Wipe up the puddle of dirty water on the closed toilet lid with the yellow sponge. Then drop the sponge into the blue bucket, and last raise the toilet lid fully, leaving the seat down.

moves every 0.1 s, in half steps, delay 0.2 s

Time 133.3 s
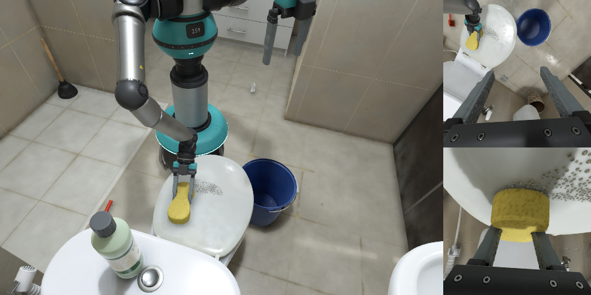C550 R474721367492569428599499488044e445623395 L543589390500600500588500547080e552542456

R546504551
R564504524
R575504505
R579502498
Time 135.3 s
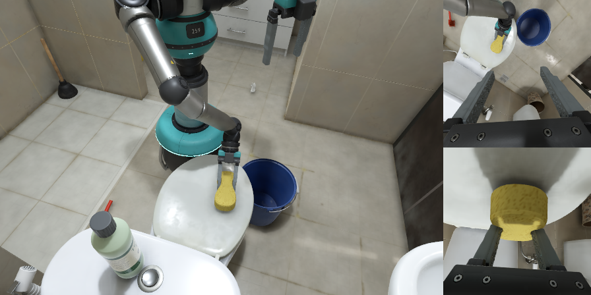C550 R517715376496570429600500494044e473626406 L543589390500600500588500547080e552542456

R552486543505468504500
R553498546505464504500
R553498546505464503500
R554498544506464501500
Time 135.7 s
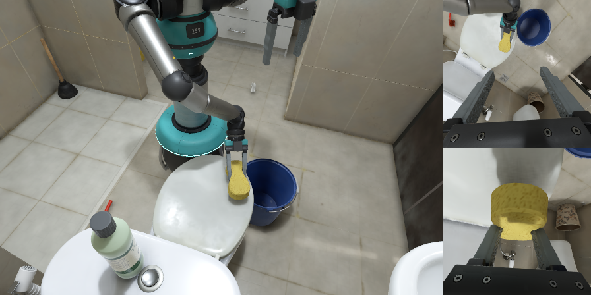C550 R528710386511573432598502518044e476622406 L543589390500600500588500547080e552542456

R555500547505464503500
R553500548505464503500
R553498548505466503500
R553498548505466503500
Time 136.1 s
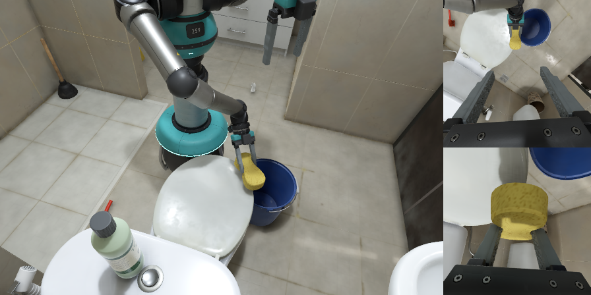C550 R540710396526576440590503543044e480620408 L543589390500600500588500547080e552542456

R553500548505464503500
R553500548506464501500
R553502548506464501500e506506510
R553512548505464503500e503520517
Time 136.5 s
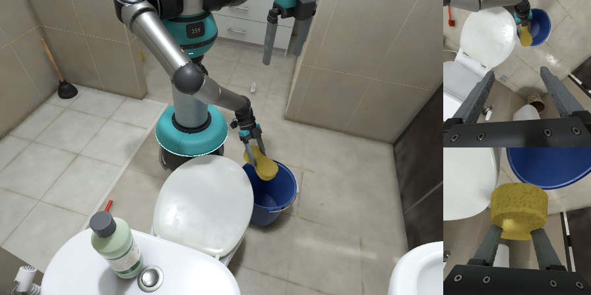C550 R552710406539579452576502565044e484618410 L543589390500600500588500547080e552542456

R550526549505466503500e503534526
R543544541506470501500e503542535
R534560532504476500500e502554547
R522556519503484499500e502548547
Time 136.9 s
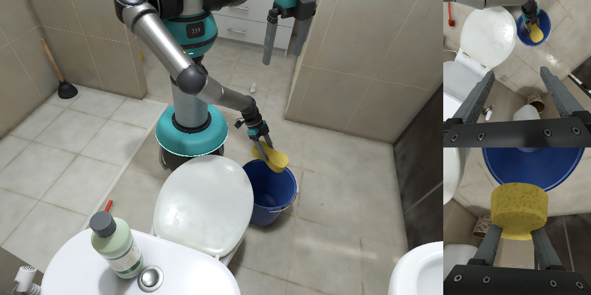C550 R562716415548581466557500582044e485624416 L543589390500600500588500547080e552542456

R513544515502490501500e503532539
R506524505500494500500
hold
hold
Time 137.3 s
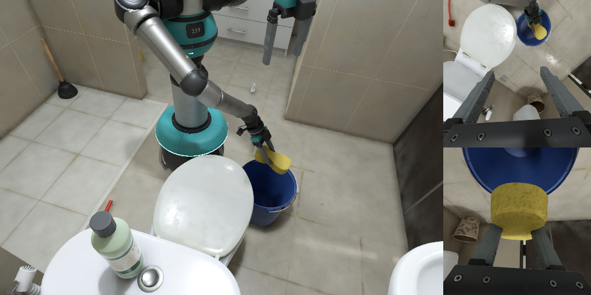C550 R565725419550582472549499587044e486632424 L543589390500600500588500547080e552542456

R498500499500500500536
hold
hold
hold
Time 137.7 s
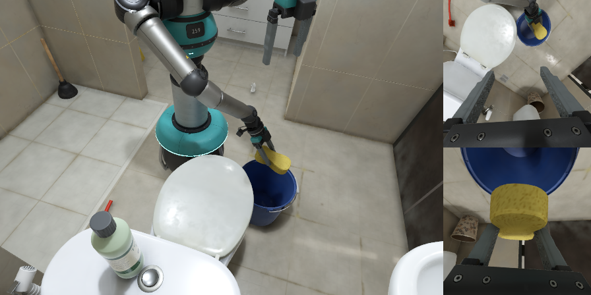C550 R565725419550582472549500587066e486632424 L543589390500600500588500547080e552542456

hold
hold
hold
hold
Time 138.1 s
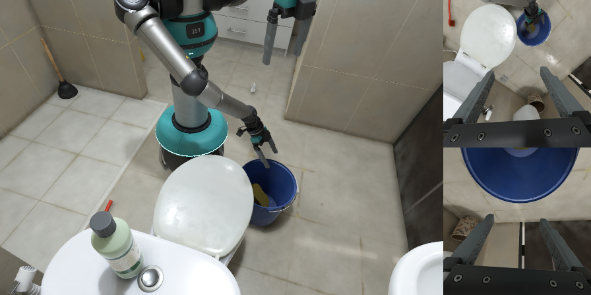C550 R565725419550582472549500587080e486632424 L543589390500600500588500547080e552542456

hold
hold
hold
hold
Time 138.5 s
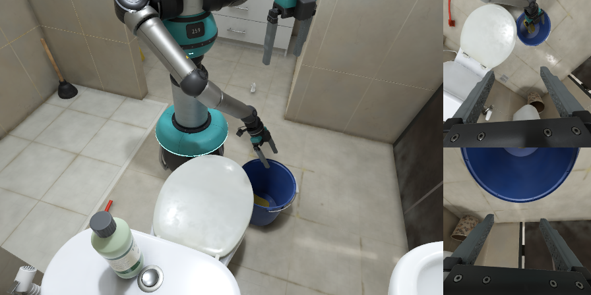C550 R565725418550582472549500587080e486632424 L543589390500600500588500547080e552542456

R501502503e491512505
Re484522506
R500500500e480524506
Re480524508
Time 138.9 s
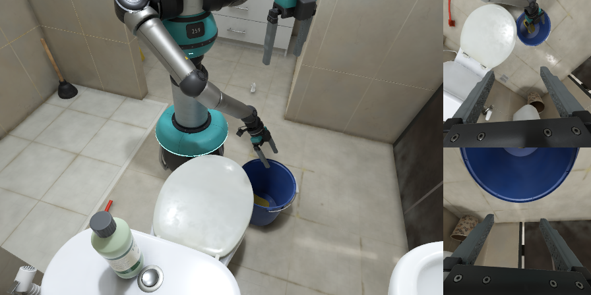C550 R565726419550582472549500587080e484634424 L543589390500600500588500547080e552542456

Re480524510
R500498500500500500466e482522509
R488486501495498506500e486508493
R475474501489496513500
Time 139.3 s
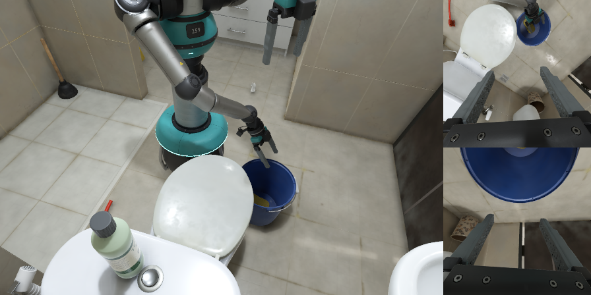C550 R565725419550582472549500587077e480639426 L543589390500600500588500547080e552542456

R461466503486494520500e498476463
R447468503482494524500e504470464
R439476506480494528500
R432486507479494530500
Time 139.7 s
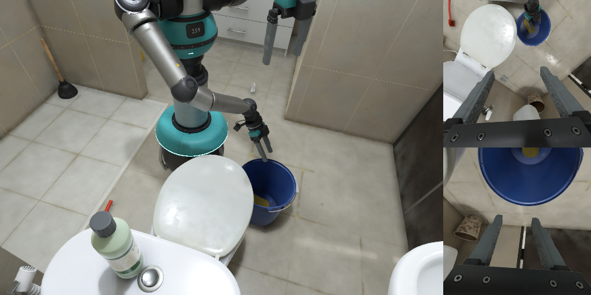C550 R557719419540585465545515588046e479635419 L543589390500600500588500547080e552542456

R428492507479494530500
R428498507477492529500
R428500507477492529500
R428498507479494530500
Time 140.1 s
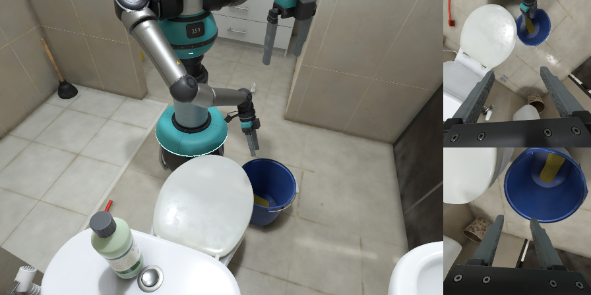C550 R543716421524585454535537586046e478633417 L543589390500600500588500547080e552542456

R428498507479494530500
R428500507477494529500
R431502509478494527500e500516518
R437506507481494526500e499520521
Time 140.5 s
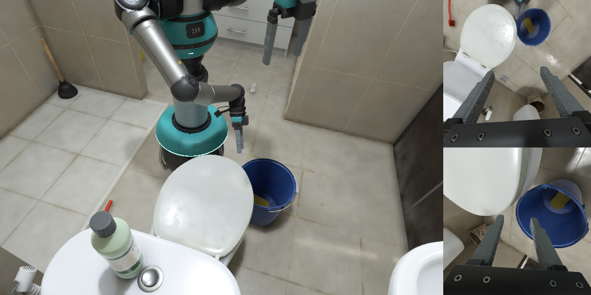C550 R527716423509580441521556580046e479634419 L543589390500600500588500547080e552542456

R448520506484494523500
R462534504486496520500
R477538502489498513500
R487534500494498508500
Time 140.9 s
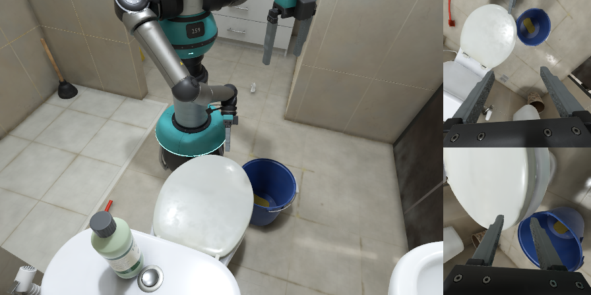C550 R516720424499573432506568573046e479638424 L543589390500600500588500547080e552542456

R494520499
R499506502
hold
hold
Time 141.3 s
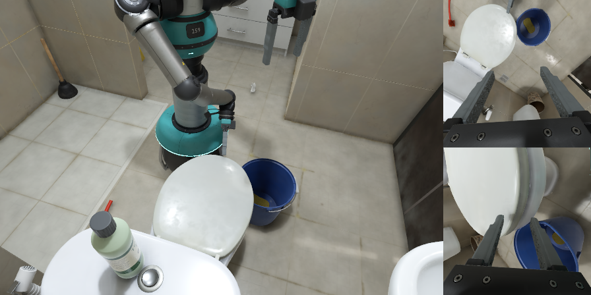C550 R514725425497571430503570571046e479641428 L543589390500600500588500547080e552542456

hold
R495500496
R493500492
R492500489
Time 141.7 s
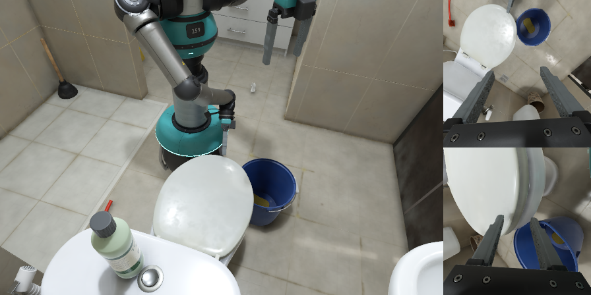C550 R514725424497571430503570571046e479641428 L543589390500600500588500547080e552542456

R493500492
R493500492
R494500490
R494500490498500499500
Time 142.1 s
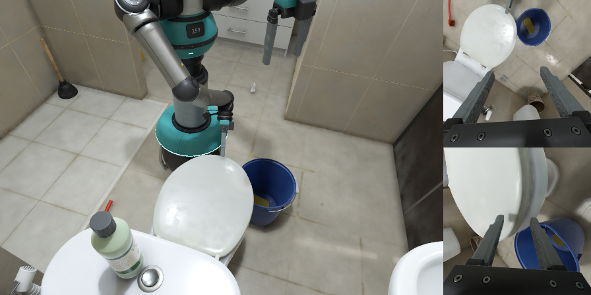C550 R512725423497571430503570571046e478640426 L543589390500600500588500547080e552542456

R494500490
R496500489
R497500488
R496500489
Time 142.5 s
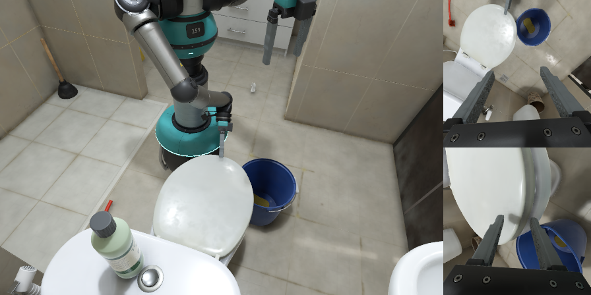C550 R511725420497571429503571570046e477640425 L543589390500600500588500547080e552542456

R496500489
R496500489
R497500488
R500500500
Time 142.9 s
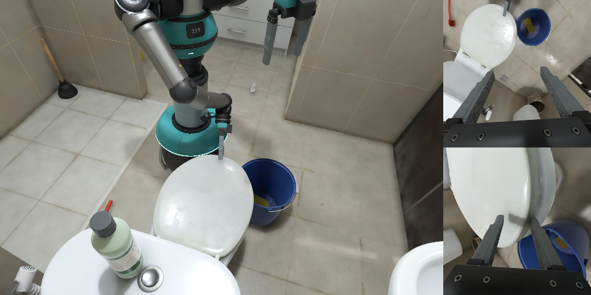C550 R510725419497571429503571571046e477639423 L543589390500600500588500547080e552542456

hold
hold
hold
hold
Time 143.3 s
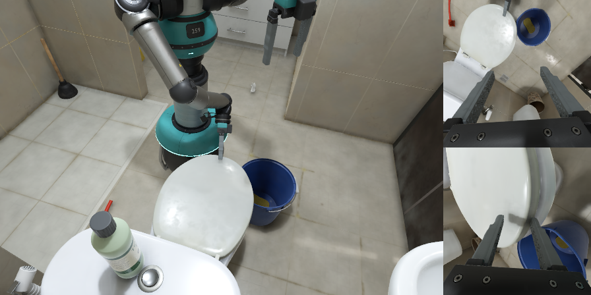C550 R510725419497571429503571571046e477639423 L543589390500600500588500547080e552542456

hold
R501494498
R499488497499500502500
R497486496
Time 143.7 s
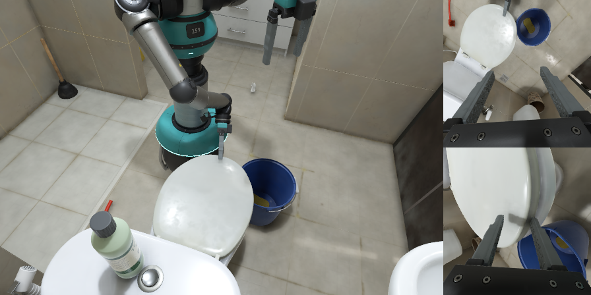C550 R510724419497571429503571571046e477639423 L543589390500600500588500547080e552542456

R498488495
R499482493
R499472493500500500500
R497458488501502498500
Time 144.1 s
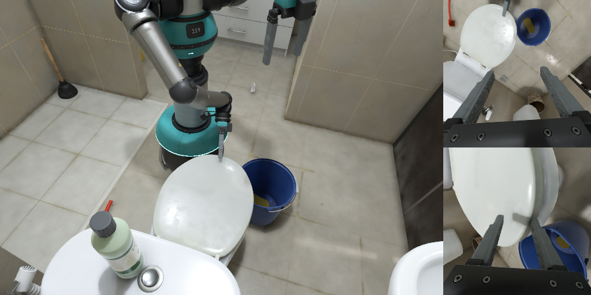C550 R510721418497571430503570571047e477637421 L543589390500600500588500547080e552542456

R495446482503502495500
R494430475498502495500
R491420467494502495500e501444452
R489412455491504496500e510426452
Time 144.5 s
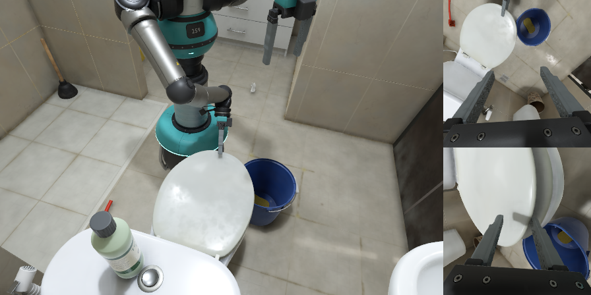C550 R510710417499573432506568573048e476631413 L543589390500600500588500547080e552542456

R486406447489506495500e508418451
R484402437488506497500e503412453
R481402433488506497500e493408454
R481404433490506497500
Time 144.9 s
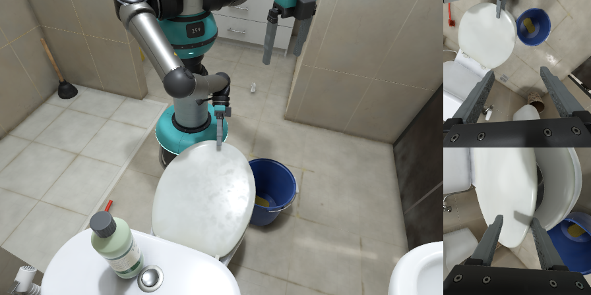C550 R508691410500572430511569571047e477614402 L543589390500600500588500547080e552542456

R480406431491508496500
R479410428491508496500
R479414428493506497500
R478416425495506497500
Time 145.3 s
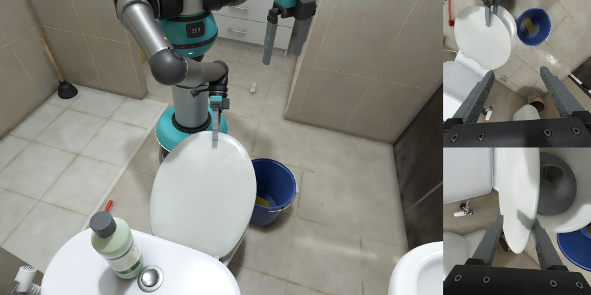C550 R504671397500568427517572567047e470597394 L543589390500600500588500547080e552542456

R475420419495506497500
R476426413495506496500e417438480
R474434407497506492500
R474438407498504490500
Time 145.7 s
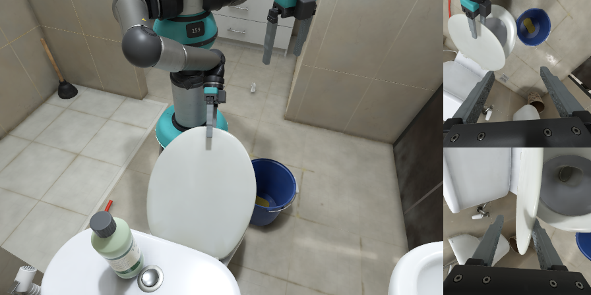C550 R500653383499567426521573565046e455581388 L543589390500600499588500547080e552542456

R474438412500502491500e402466497
R475444410500502491500e406480501
R475450406501504489500
R474456403503504490500
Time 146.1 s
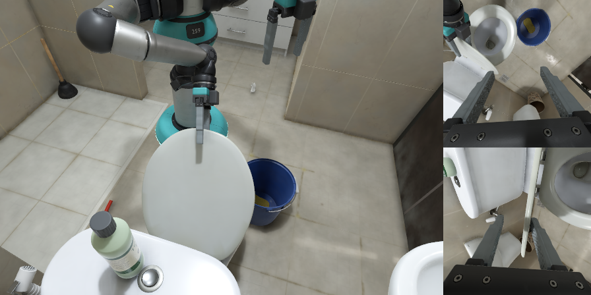C550 R494640363502567426527571565046e434573387 L543589390500600499588500547080e552542456

R474462401503504490500
R474468401503506490500
R474474403503506490500
R474480403503506490500
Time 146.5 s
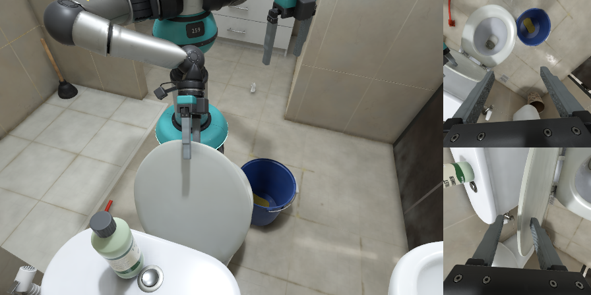C550 R488632342504569428534567566046e421572390 L543589390500600500588500547080e552542456

R473484405503506490500e489498504
R476490413502508492500e499496502
R477492422502508492500
R480498435503506495500
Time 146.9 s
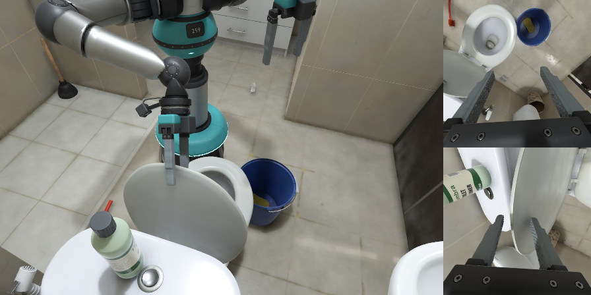C550 R482628322505570429542563565046e418572391 L543589390500600500588500547080e552542456

R483500443503504495500
R488502452502504496500
R490502462499504497500
R494500480
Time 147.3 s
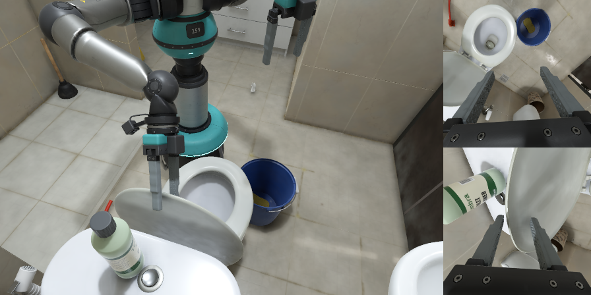C550 R477628309505572430547560565046e421573390 L543589390500600500588500547080e552542456

hold
R500500500500500500500
hold
hold
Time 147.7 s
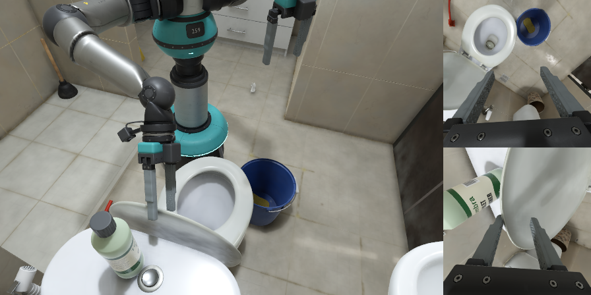C550 R477628306505571430548560564046e422574389 L543589390500600500588500547080e552542456

R498486517500500500534
R498470532
R496460540
R498460546
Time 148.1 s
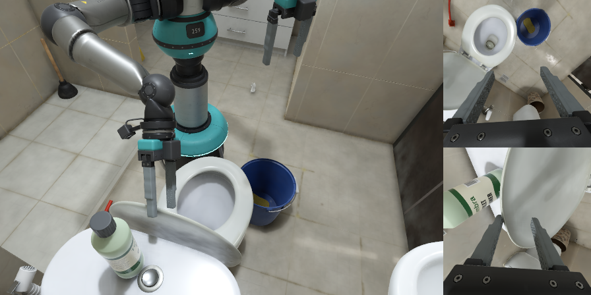C550 R476625310505571430548560564057e419572390 L543589390500600500588500547080e552542456

R504462560
R509464573
R512472577
R512478572
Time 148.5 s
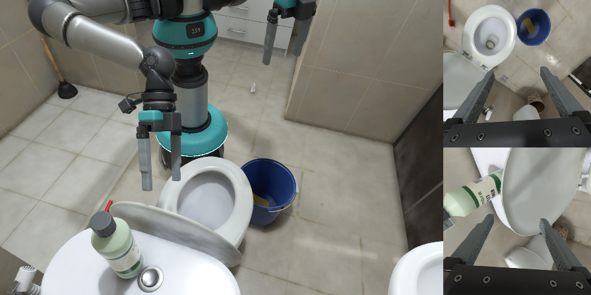C550 R477617322505571430548560564080e414568393 L543589390500600500588500547080e552542456

R512486557
R508492539
R504496520502500501500
R501498507
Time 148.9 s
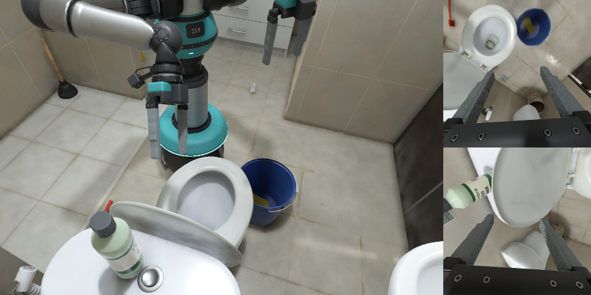C550 R480613335505571430548560564080e412566394 L543589390500600500588500547080e552542456

hold
hold
hold
hold
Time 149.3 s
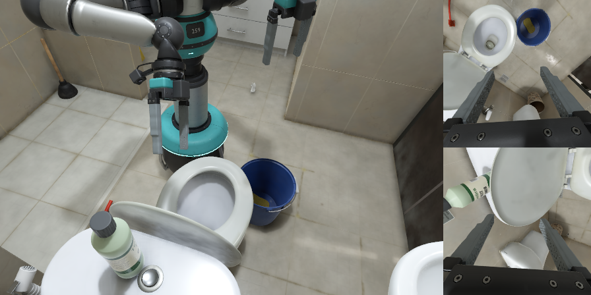C550 R480613336505571430548560564080e412566395 L543589390500600500588500547080e552542456

hold
hold
hold
hold
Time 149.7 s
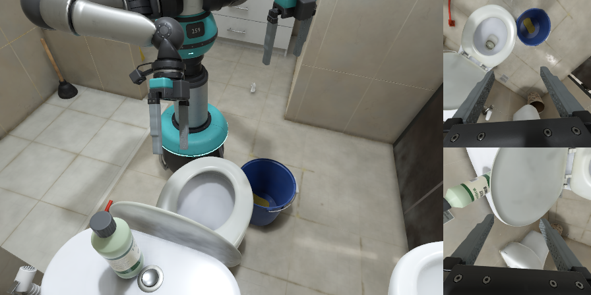C550 R480613336505571430548559564080e412566395 L543589390500600500588500547080e552542456

hold
hold
hold
hold
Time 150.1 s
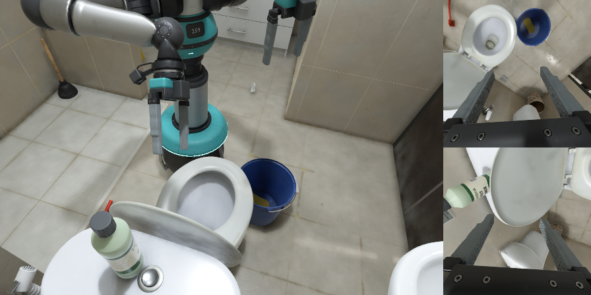C550 R480613336505571430548559564080e412566395 L543589390500600500588500547080e552542456

hold
hold
hold
hold
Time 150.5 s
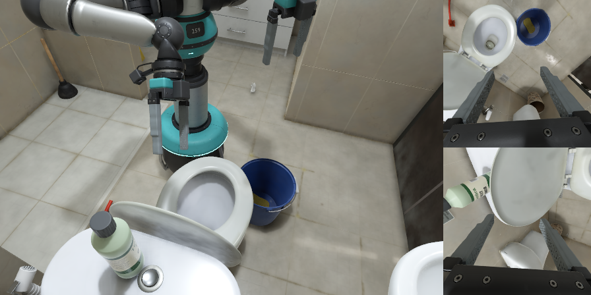C550 R480613336505571430548559564080e412566395 L543589390500600500588500547080e552542456

done
